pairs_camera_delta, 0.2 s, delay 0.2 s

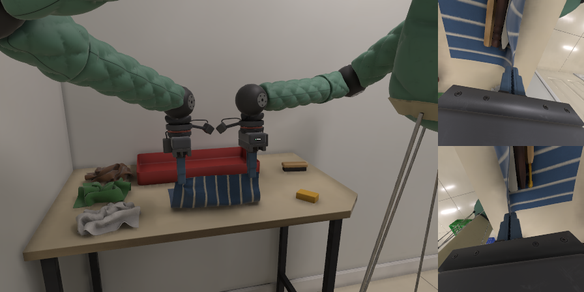R 94 77 883, 3 98 18, -21 -17 96, 2. L -102 90 839, 2 98 18, 21 17 -96, 3. Base. Camera 417, 0 -96 -28

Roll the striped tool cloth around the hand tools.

R: position x=+6 y=+16 z=-27 rotation rx=+8.7 ry=-0.6 rz=+2.0 grip=-2 | L: position x=+6 y=+16 z=-28 rotation rx=+8.7 ry=-0.5 rz=+2.0 grip=-3 | base forward=+0 left=+0 turn_left=+0.0
